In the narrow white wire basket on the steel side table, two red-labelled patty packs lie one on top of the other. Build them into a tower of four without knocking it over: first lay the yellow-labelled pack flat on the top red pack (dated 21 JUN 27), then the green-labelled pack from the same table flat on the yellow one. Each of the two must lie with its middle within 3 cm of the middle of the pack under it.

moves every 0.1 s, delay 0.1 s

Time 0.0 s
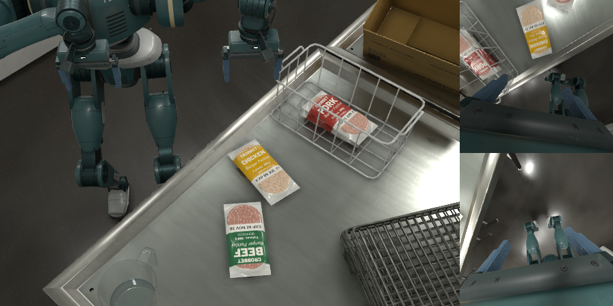C552 R419716467500600500400500493110e349687461 L516712470500600501400500492110e533666543

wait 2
L501500501500499500500
L504499502499498500500
L506499503499497500500
L508498504498496500500e502503508
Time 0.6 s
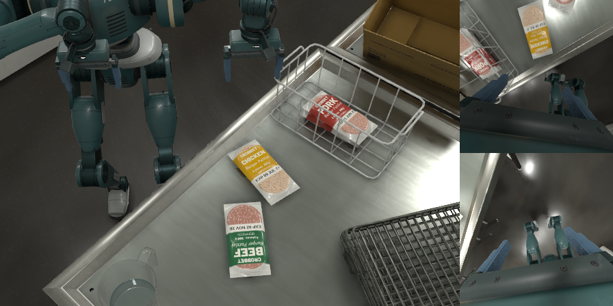C552 R419716467500600500400500493110e349687461 L517711471499600500400499490110e533666544

L510499505498495501500e502504510
L512498507498495501500e503506512
L513499508498494501500e504508513
L513499508497493501500e504509514
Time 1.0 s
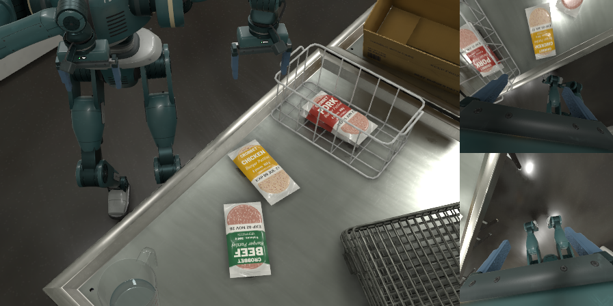C552 R419716467500600500400500493110e349687461 L522711473498600497402498483110e534668548

L513501508497492501500e505512514
L514502508497492502500e505514514
L513503508497492503500e505516513
L512504507496492503500e505517512
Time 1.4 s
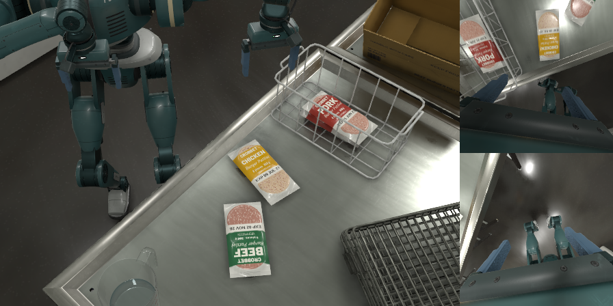C552 R419716467500600500400500493110e349687461 L528711477496600491404494472110e536673554

L511505506496492503500e506520511
L509506505497493503500e506521508
L506507503497494503500e505521505
L504508500497494503500e505522501
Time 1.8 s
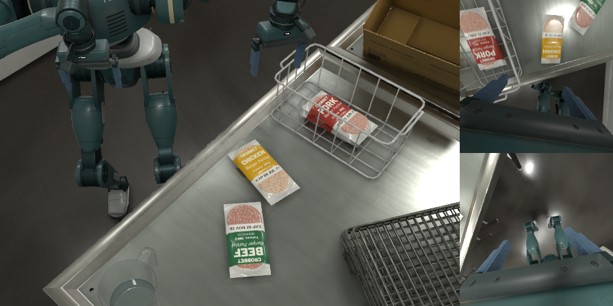C552 R419716467500600500400500493110e349687461 L532713479493599485408488462110e539682558

L502507498497495503500e505522498
L500507495497496503500e504519496
L497506493497497503500e504520494
L495504491498497503500e504519490
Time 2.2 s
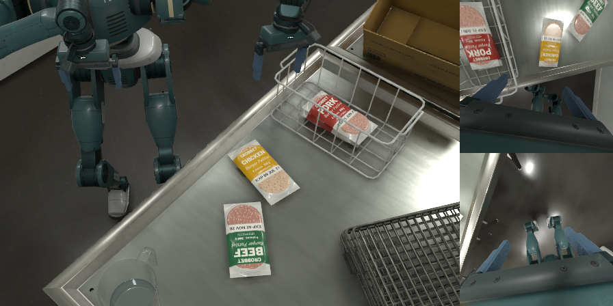C552 R419716467500600500400500493110e349687461 L532717478489597480412481456110e541691558

L494502489498498502500e504516488
L493501488497499501500e503512487
L491499487497499500500e503510486
L490497487498499499500
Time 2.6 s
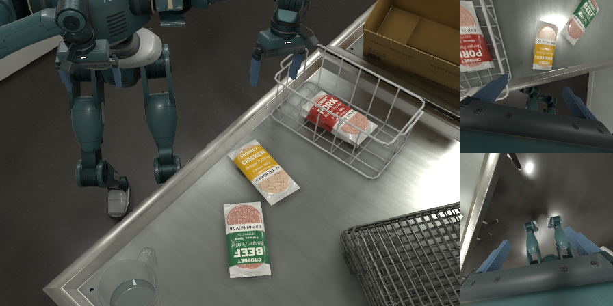C552 R419716467500600500400500493110e349687461 L529717473488596476414477455110e542698554

L490495486498500499500
L490494486497500498500
Re500500501 L490492487497500497500e500500486
L490491488497500497500e499497487
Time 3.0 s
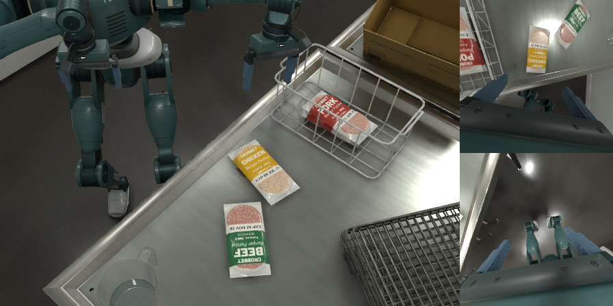C552 R419716467500600500400500493110e349687461 L525715467490596472413478455110e543701546

Re500500501 L491489489497500497500e499495488
L492491491498500497500e499496488
L493489491498500497500e498495489
L493490492498500497500e499495491
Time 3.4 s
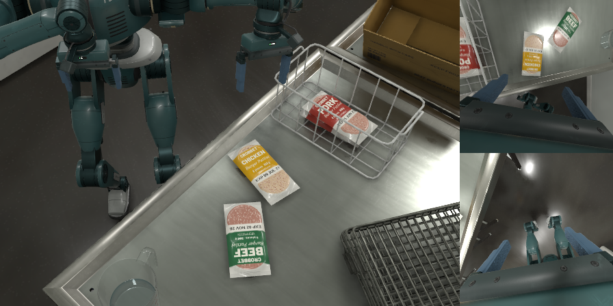C552 R419716467500600500400500493110e349687461 L521710462495595469412481456110e542700541

L495491494498499497500e499496493
L496493496499499497500e499496494
L497494497499500498500e499496496
L498496497499500499500e499496497
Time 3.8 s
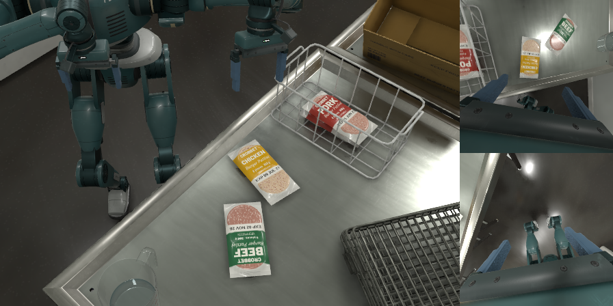C552 R419716467500600500400500493110e349687461 L519707460499594467412484455110e542698537

L499497498499500499500
hold
hold
hold
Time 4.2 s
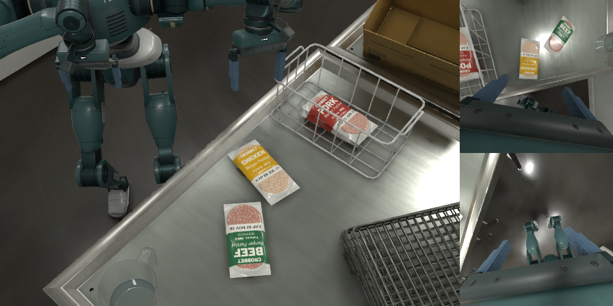C552 R419716467500600500400500493110e349687461 L519706459500594466412484456110e542697536

L501511498501499499500
L502523495501498498500
L503535491501498498500
L503543489502497497500
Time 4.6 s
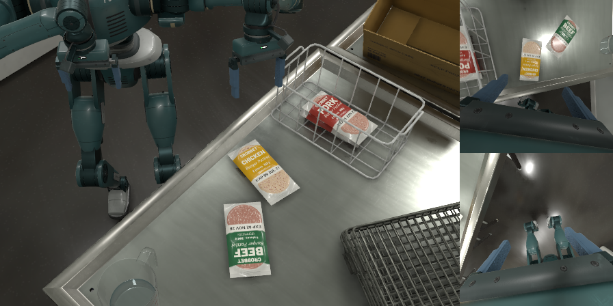C552 R419716467500600500400500493110e349687461 L519713458503594467412486454110e542698537

L503548488502496496500
L503550488502496496500
L504552488502496497500
L504551488502496497500
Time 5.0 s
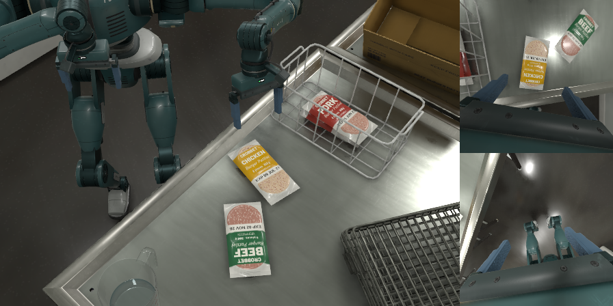C552 R419716467500600500400500493110e349687461 L520734453509595470414492449110e542701537

L504548489502496496500
L503544489501497496500
L503536491501497497500
L502526494501498498500
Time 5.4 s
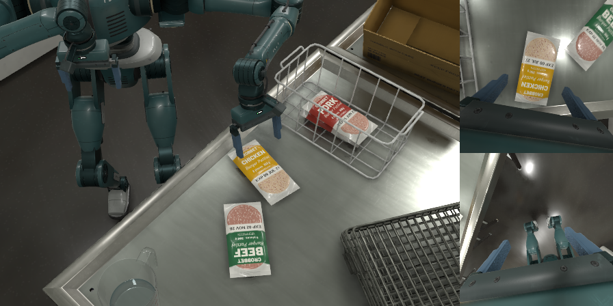C552 R419716467500600500400500493110e349687461 L522754448516595474417498444110e542704533

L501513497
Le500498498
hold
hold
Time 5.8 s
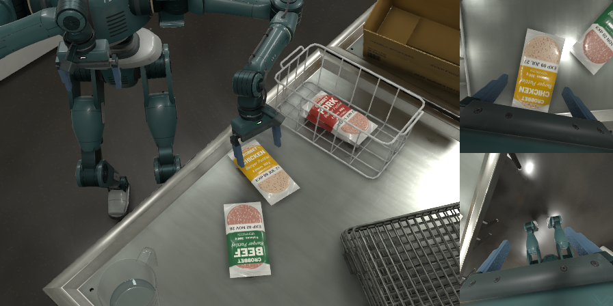C552 R419716467500600500400500493110e349687461 L522759447517595475418500443110e541705531

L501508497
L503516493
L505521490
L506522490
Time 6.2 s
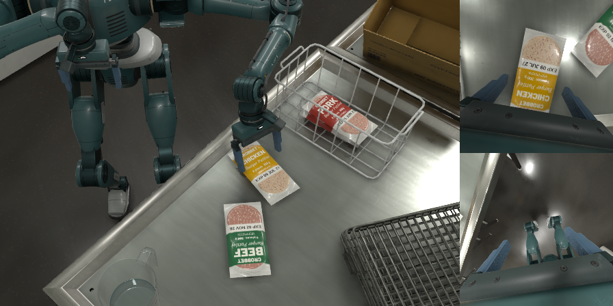C552 R419716467500600500400500493110e349687461 L523764445517595475418500443110e541706530

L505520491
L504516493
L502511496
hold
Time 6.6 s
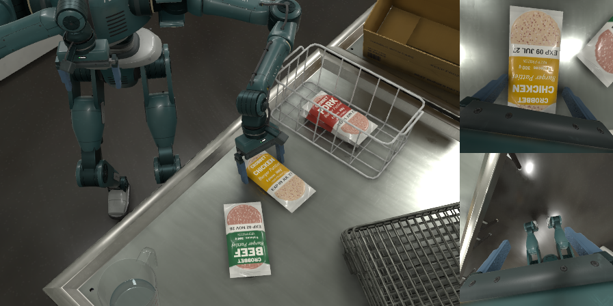C552 R419716467500600500400500493110e349687461 L525771442517595475418500443110e540708526

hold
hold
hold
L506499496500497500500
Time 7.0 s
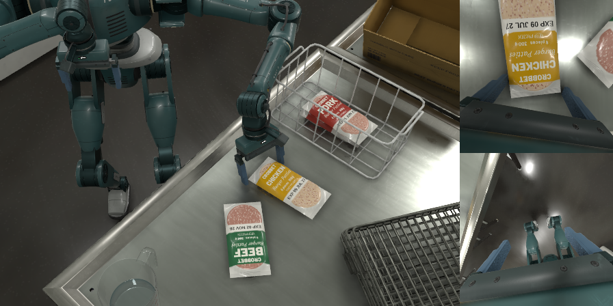C552 R419716467500600500400500493110e349687461 L525772441517595475418500443110e540708526

L512498491500493500500
L518498486500490500500
L522499483500487500500
L524499482500487500500e494499483
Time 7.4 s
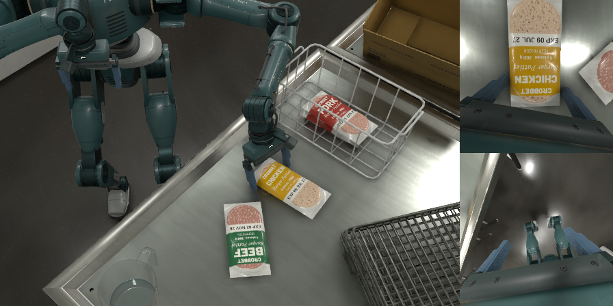C552 R419716467500600500400500493110e349687461 L531771437520595477425500434110e539709523

L524500482500487499500e493497482
L521501485500489499500e493500483
L515502489500493500500
L509501494499496500500
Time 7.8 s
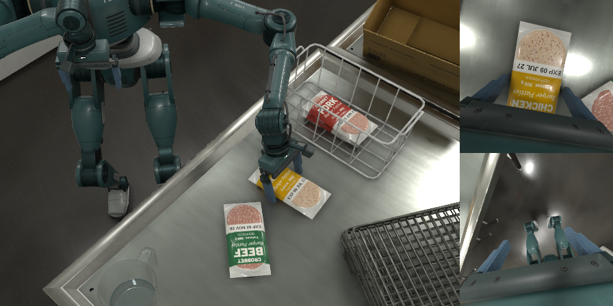C552 R419716467500600500400500493110e349687461 L541771430524595481437500422110e536709516

hold
hold
hold
L500500500500500500460
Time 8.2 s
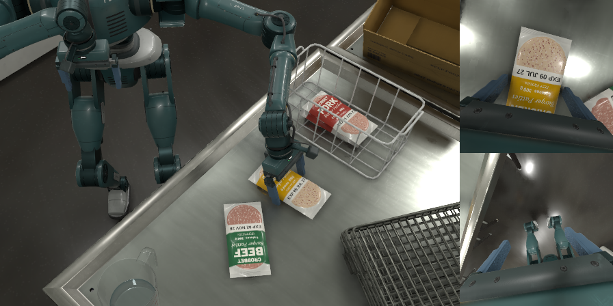C552 R419716467500600500400500493110e349687461 L542771429524595481439500421110e535709514

L500500500500500500460
L500500500500500500460
L500500500500500500460
L500498501500500500490
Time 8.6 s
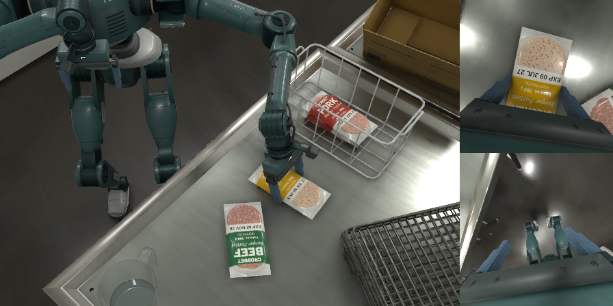C552 R419716467500600500400500493110e349687461 L542771429524595481439500421094e535709514

L503490504500501500490
L506478508500501500490
L509465514
L512455518500501500500
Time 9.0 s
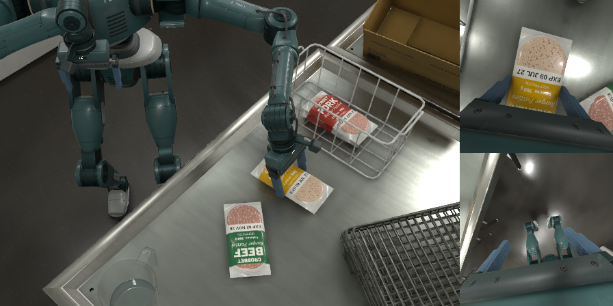C552 R419716467500600500400500493110e349687461 L544766431524595481438500421094e536708516

L513451520
L514449521500501500500
L515449521500501500500
L515449521500501500500
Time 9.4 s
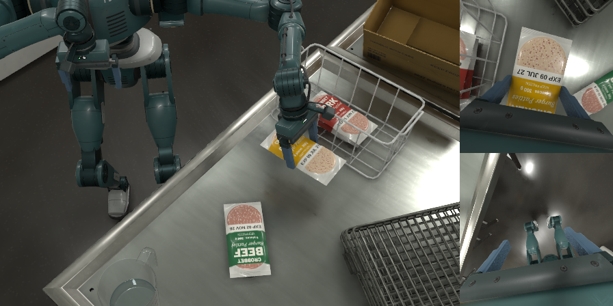C552 R419716467500600500400500493110e349687461 L550745440524595480437500422094e540703525

L516450523500501500500
L518453526500501500500
L522460531500502500500
L525468536500502500500
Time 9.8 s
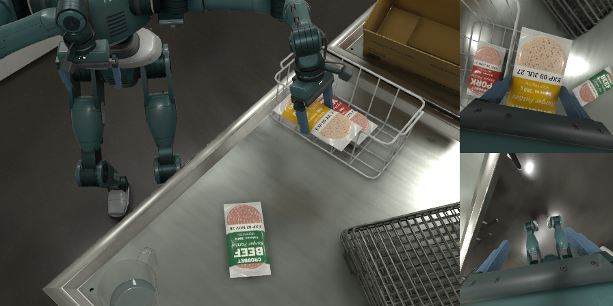C552 R419716467500600500400500493110e349687461 L558724451523595480436500424094e541700531

L529482540500502500500
L531496543500502500500
L530511542
L528523539500502500500
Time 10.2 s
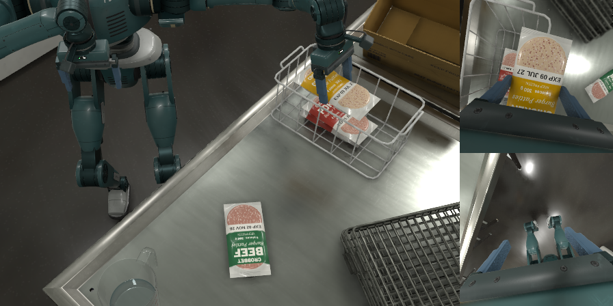C552 R419716467500600500400500493110e349687461 L570719468523595479433499426094e543700543

L524535534
Re499500500 L519542528500501500500e496509533
L513546519500501499500
L508545511
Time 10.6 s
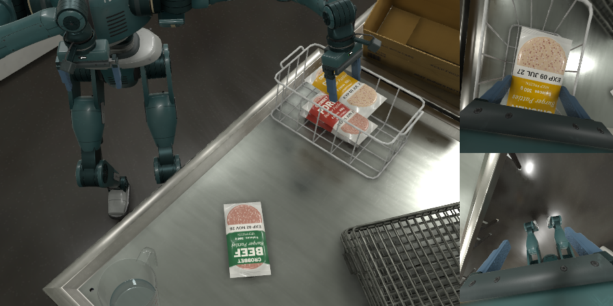C552 R419716467500600500400500493110e349687461 L580735482522595478431499427094e542703560

L504538506
L501526502
L499513500
hold
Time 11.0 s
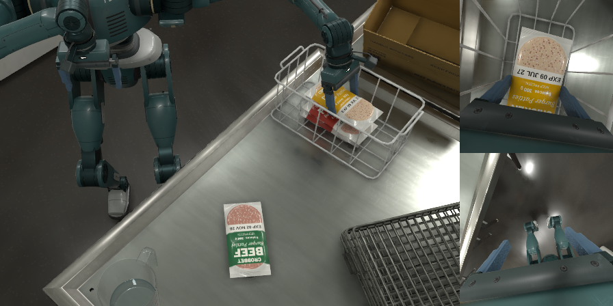C552 R419716467500600500400500493110e349687461 L582750484522595479431500428094e540704565

hold
L500498501
L500500500
L500507500
L500514501
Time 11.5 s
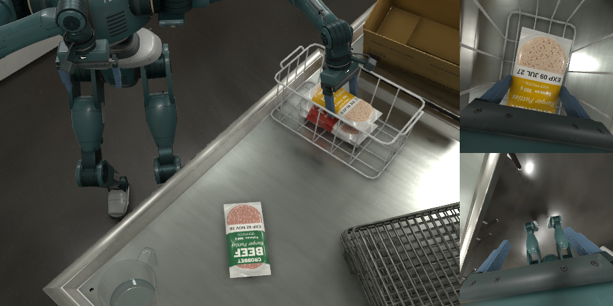C552 R419716467500600500400500493110e349687461 L581751484523595478431500428094e540704566

L501516502
L500513501
L500507500
hold
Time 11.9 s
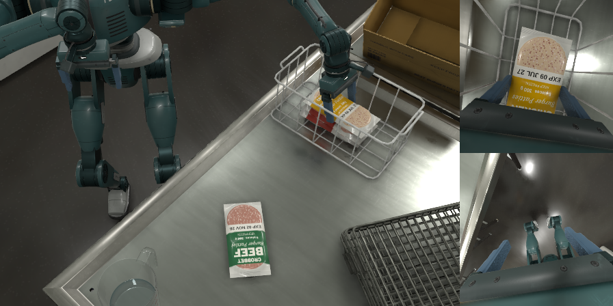C552 R419716467500600500400500493110e349687461 L582757484523595478431500428094e540704566

hold
hold
L500502500500500500516
hold
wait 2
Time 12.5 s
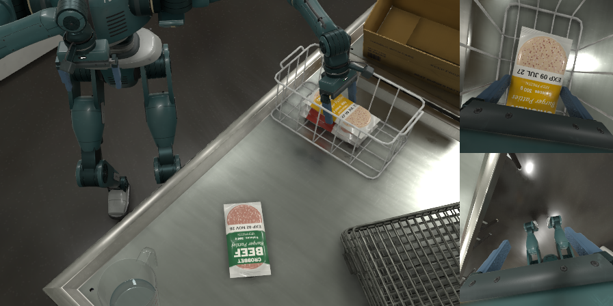C552 R419716467500600500400500493110e349687461 L582757484522595478431500428105e540704566

hold
hold
L500489500
L500477500
L499465500
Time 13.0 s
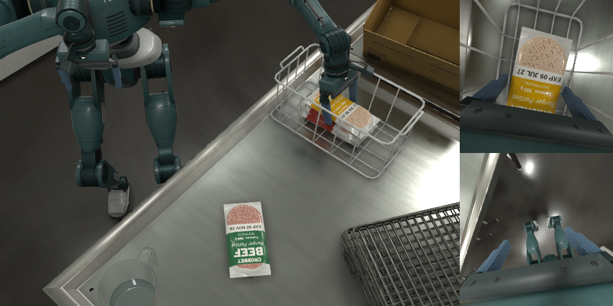C552 R419716467500600500400500493110e349687461 L582756484523595478431500428110e540704566

L499456499500501500500e501502493
L497451496e503502487
L493450491500502500500
L486456483500504500500
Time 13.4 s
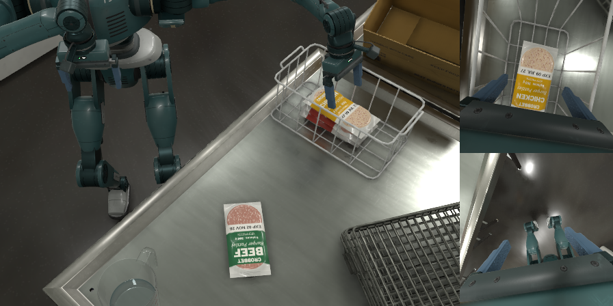C552 R419716467500600500400500493110e349687462 L581738483522595478430500428110e541704563

L479464474500506500500
L473477465500508500500
L470490460499509499500
L468501458499509499500
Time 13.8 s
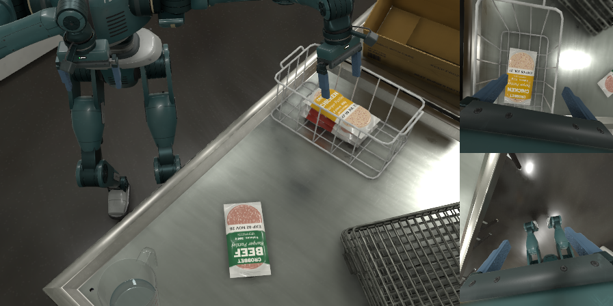C552 R419716467500600500400500493110e349687462 L573722473520595476425500434110e542702552

L467507458499509500500
L467511458499510500500
L467512458499510500500
L468513459499509499500e495495472
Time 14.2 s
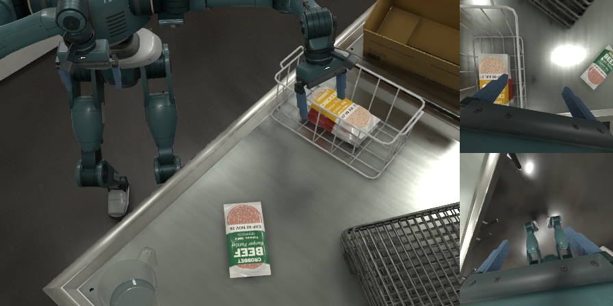C552 R419716467500600500400500493110e349687462 L559724455517594472416499446110e542700540

L468515460499509499500
L469516461499509500500
L469520461499510500500
L470521461498509500500
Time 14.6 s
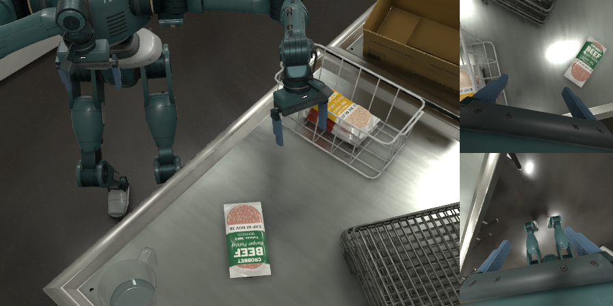C552 R419716467500600500400500493110e349687462 L545731437514594469409500458110e540699527

L470523462498509499500
L470524463499509499500
L470525463499510499500
L471526463499510500500
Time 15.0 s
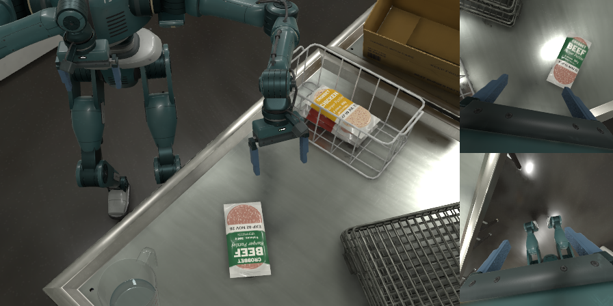C552 R419716467500600499400500493110e349687462 L531741421510594466404500471110e535701514

L472527464499509500500
L473525466499508499500
L474523469498508499500
L480519475498507500500
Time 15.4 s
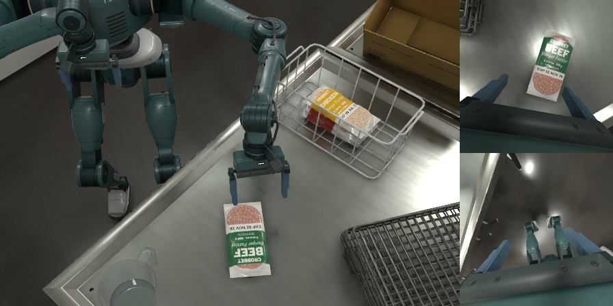C552 R419716467500600500400500493110e349687462 L519752405506593464401500484110e527705500

L487513482499505500500
L493506491
hold
hold
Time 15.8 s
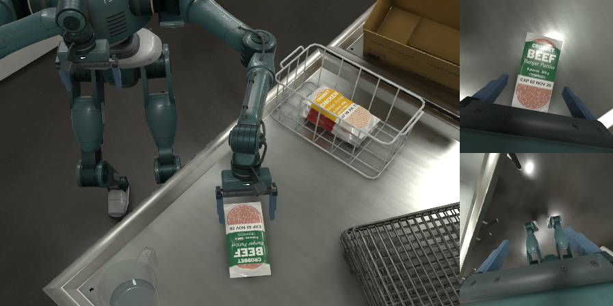C552 R419716467500600500400500493110e349687462 L512758397503593463400500492110e521708493

hold
L500508496e496500495
L500517492e492503491
L500523489
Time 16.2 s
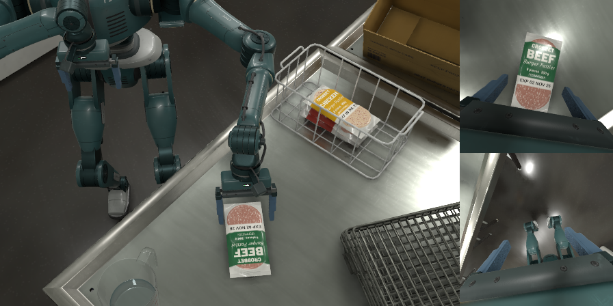C552 R419716467500600500400500493110e349687461 L512759397503593463400500491110e520708492

L501524488
L501521489
L501517492
L500509495
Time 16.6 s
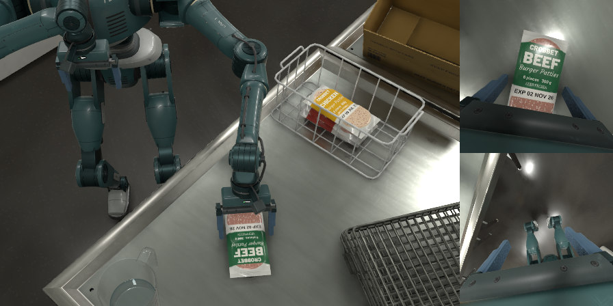C552 R419716467500600500400500493110e349687461 L513770392503593463400500491110e515712488

hold
hold
hold
L501500500500500500460
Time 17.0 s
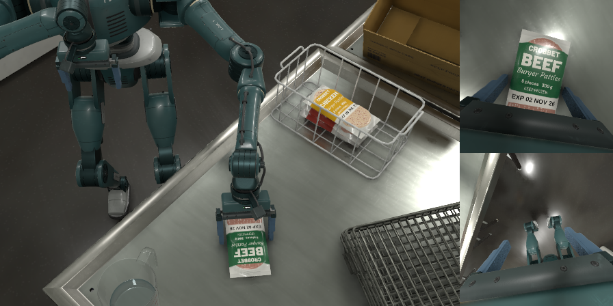C552 R419716467500600500400500493110e349687461 L513772391503593463400500491110e513713486

L501500500500500500460
L500500500500500500460
L499500500500500500460
L500500500500500500490
